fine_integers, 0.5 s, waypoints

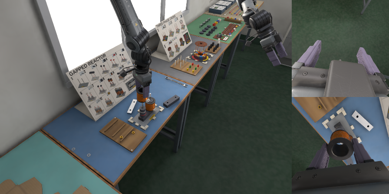R 134 -502 196, 0 0 -100, -97 26 0, 58. L 563 0 334, 71 1 -71, 0 -100 0, 94. Base. Camera 647 -1016 799, -52 54 -66, 73 68 -1
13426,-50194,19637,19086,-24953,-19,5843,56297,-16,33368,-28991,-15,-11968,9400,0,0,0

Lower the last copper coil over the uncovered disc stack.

13678,-50506,14425,19019,-24990,18,5062,56298,-32,33393,-28992,-14,-11970,9400,6,2,0
